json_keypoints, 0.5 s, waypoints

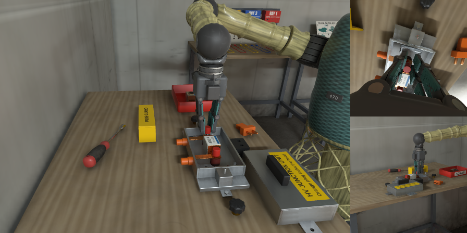R 750 -12 73, 0 1 -100, -95 32 0, 18. Base. Camera 1116 522 409, -40 -80 -44, -90 44 2
{"arm": {"points": [750.3, -13.1, 192.9, 768.0, -18.3, 72.9, 732.3, -6.0, 73.0]}, "base": [0.0, 0.0, 0.000]}

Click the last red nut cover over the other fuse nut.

{"arm": {"points": [749.5, -12.8, 179.7, 763.0, -16.5, 59.7, 735.5, -7.3, 59.8]}}
